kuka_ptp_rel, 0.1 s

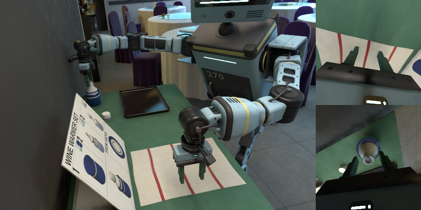R joints 128 68 -93 60 -90 96 -144, 520 -620 139, -1 0 -100, -70 -72 0, 61. L joints 112 25 -80 59 80 -92 90, 658 219 59, 1 -1 -100, 84 -54 1, 56. Torso joints 369. Base. Camera 1119 570 621, -61 -65 -46, -71 71 -6

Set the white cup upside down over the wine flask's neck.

R: PTP_REL {A1 1.26, A2 -0.61, A3 0.61, A4 0.91, A5 -0.12, A6 1.86, A7 1.53}
L: PTP_REL {A1 0.00, A2 -0.06, A3 -0.01, A4 -0.12, A5 0.00, A6 0.01, A7 -0.06}
